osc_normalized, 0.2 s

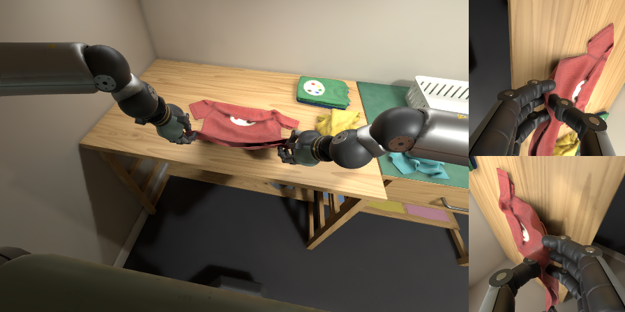R 548 -79 131, 57 38 -73, -78 -2 -63, 0, tips 0 -5 143, 23 3 144, 0 10 147, -23 4 144. L 544 236 141, 47 -13 -87, 88 2 47, 0, tips 0 9 144, 23 2 144, 0 -8 148, -23 1 144. Base. Head 10 52. Camera 129 13 600, 60 11 -79, 17 -99 0

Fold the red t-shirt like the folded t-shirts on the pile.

[0.003, 0.012, 0.244, -0.012, 0.015, -0.024, 1.00, 0.000, 0.000, 0.000, 0.000, 0.000, 0.000, 0.000, 0.000, 0.000, 0.000, 0.000, 0.000, 0.006, 0.035, 0.198, -0.039, -0.109, -0.037, 1.00, 0.000, 0.000, 0.000, 0.000, 0.000, 0.000, 0.000, 0.000, 0.000, 0.000, 0.000, 0.000, 0.000, 0.000, 0.000, 0.000, 0.000]
